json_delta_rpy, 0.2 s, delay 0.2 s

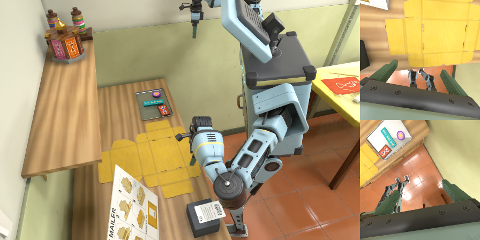R 353 -505 430, 0 0 -100, 0 -100 0, 110. L 321 210 164, 18 -12 -98, 10 -98 14, 110. Base. Camera 297 1010 1095, 7 -74 -67, -100 -9 0

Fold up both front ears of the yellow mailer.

{"left": {"position": {"x": -15.8, "y": 8.1, "z": -2.1}, "rotation": {"roll": 2.2, "pitch": 3.3, "yaw": 2.5}}}
